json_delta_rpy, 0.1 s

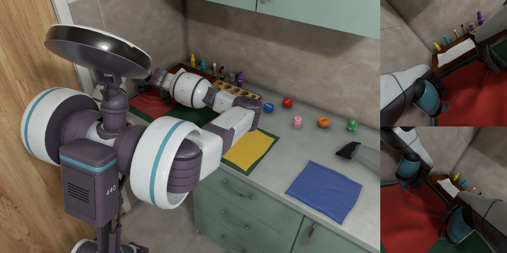R 707 213 49, 3 2 -100, 99 14 3, 16, tips 21 40 153, 31 76 155, 5 76 154. L 747 385 49, 2 5 -100, -100 9 -2, 13, tips 21 -41 153, 30 -75 154, 6 -75 154. Base. Camera -394 -490 1004, 66 35 -66, 43 -90 -5

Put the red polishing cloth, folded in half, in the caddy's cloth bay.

{"right": {"position": {"x": 0.4, "y": 0.2, "z": -0.6}, "rotation": {"roll": 0.2, "pitch": 0.2, "yaw": 0.0}, "grip": 0.16, "thumb": {"thumb_x": 1.1, "thumb_y": -0.3, "thumb_z": 0.2}, "index": {"index_x": -0.9, "index_y": 0.5, "index_z": -0.1}}, "left": {"position": {"x": -0.3, "y": 0.3, "z": -0.4}, "grip": 0.15, "thumb": {"thumb_x": -0.1, "thumb_y": 1.3, "thumb_z": 0.0}, "middle": {"middle_x": 0.0, "middle_y": -1.4, "middle_z": 0.0}}}
